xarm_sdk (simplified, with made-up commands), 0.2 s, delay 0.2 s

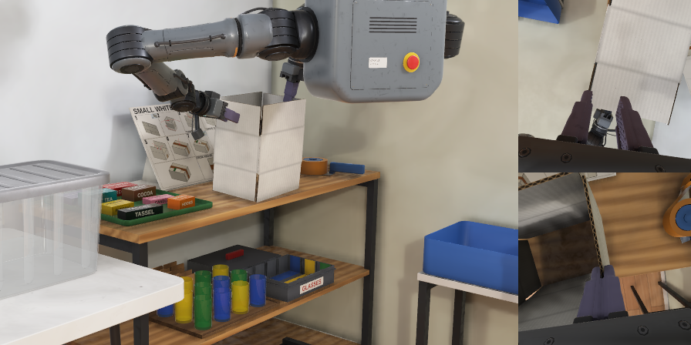R 681 -136 298, 24 10 -97, 43 -90 1, 3. L 462 174 275, 40 -85 -34, 91 42 1, 32. Base. Camera -1670 1111 551, 88 -43 -19, -43 -90 1
right.set_servo_cartesian([680.8, -135.7, 297.9, 179.2, -15.2, 25.6])
right.set_gripper_position(24)
left.set_servo_cartesian([461.5, 173.8, 275.1, 179.0, 69.8, 113.9])
left.set_gripper_position(289)
base.move(0.0, 0.0, 0.0)

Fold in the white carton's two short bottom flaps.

right.set_servo_cartesian([688.0, -133.7, 287.9, 178.9, -12.0, 25.4])
right.set_gripper_position(1)
left.set_servo_cartesian([478.4, 124.1, 263.7, 179.5, 79.4, 114.5])
